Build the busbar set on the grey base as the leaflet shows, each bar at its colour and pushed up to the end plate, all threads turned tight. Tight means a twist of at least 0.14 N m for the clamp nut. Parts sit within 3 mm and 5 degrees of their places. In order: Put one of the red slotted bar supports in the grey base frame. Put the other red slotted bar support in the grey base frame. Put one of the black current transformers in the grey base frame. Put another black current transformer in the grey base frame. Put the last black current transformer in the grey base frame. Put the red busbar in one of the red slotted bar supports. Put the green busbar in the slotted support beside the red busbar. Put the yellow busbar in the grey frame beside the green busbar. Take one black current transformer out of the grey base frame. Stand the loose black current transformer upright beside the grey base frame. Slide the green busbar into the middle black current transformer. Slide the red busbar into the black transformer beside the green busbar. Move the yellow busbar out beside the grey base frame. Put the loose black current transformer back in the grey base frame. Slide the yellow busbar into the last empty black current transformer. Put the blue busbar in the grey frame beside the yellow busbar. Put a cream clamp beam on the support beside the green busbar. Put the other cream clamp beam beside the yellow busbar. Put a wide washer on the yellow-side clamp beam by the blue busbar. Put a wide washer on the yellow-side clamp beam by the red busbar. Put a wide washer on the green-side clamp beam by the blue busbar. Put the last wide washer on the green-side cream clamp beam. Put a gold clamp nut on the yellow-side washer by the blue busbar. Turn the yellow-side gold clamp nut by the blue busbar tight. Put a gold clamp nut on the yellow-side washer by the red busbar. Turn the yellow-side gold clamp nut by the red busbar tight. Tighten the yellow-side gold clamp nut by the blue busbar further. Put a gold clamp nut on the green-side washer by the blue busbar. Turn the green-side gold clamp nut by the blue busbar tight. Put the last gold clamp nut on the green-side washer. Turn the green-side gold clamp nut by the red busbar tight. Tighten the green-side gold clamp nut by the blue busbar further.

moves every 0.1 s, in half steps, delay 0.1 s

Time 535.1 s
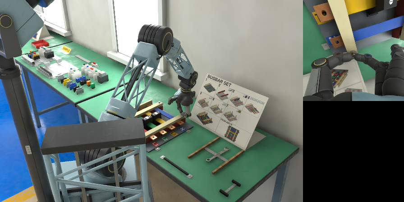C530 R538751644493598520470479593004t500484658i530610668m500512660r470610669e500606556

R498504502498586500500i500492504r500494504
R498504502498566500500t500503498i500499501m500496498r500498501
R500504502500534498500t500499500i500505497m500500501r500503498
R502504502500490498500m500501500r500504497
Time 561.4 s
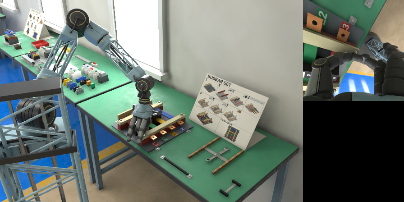C530 R481750596491598482457480412000t500485658i530594676m500506658r470594676e403612645

Ri500509495r500509495
Rt500503499i500508496m500499500r500508496
Ri500507496m500499500r500507496
Ri500505497r500505497
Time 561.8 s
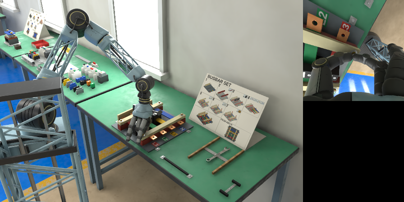C530 R481750596491598482456480412000t500486658i530606670m500507659r470606670e403612645

R500498498t500504498i500504497m500497499r500504497
R499496496
R497494494t500506497i500499501m500494497r500499501
R497496494498500502500t500507496i500494504m500493496r500495503
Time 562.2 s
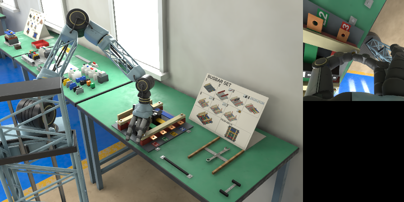C530 R481749595491598482457480412000t500487658i530609668m500506659r470609668e402611645

Rt500504498i500492505m500496498r500492505
R502500502500500500500t500502499i500492505m500499500r500492504
Rt500501499i500498501m500499500r500498501
Ri500502499m500499500r500502499
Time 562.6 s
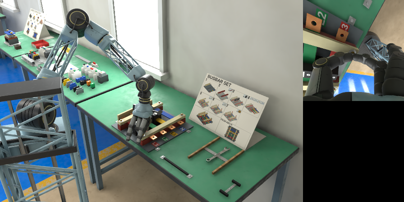C530 R481749595491598481457479412000t500487658i530602673m500507659r470601673e403612645

R498500500500504500500t500498499i500509494m500503500r500509495
R498498498500498500500t500495500i500516489m500508501r500517489
R498498498500458500500t500493500i500518487m500510501r500519487
R498500500500416500500i500515489m500508501r500514489
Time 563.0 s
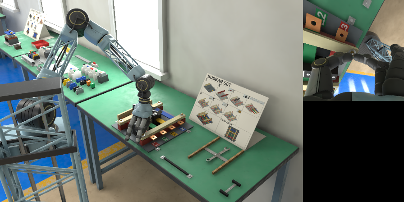C530 R481749595491598481460479411004t500484658i530613666m500512660r470614665e402611645

R498498500500398500500t500497500i500508494
R498498500500396500500
R498500500500398500500i500501499m500499500r500503497
R496500499502402500500m500499500r500503497
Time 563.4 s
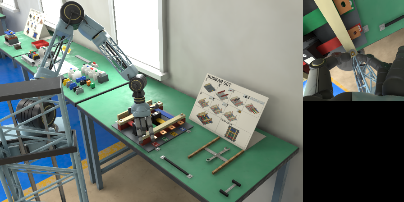C530 R481749595506598480531479407014t500480658i530624657m500518660r470620661e400600634

R498500498502412500500r500503497
R500500498502422500500t500501500
R498502500500428500500r500503497
R498502500500434500500r500503497
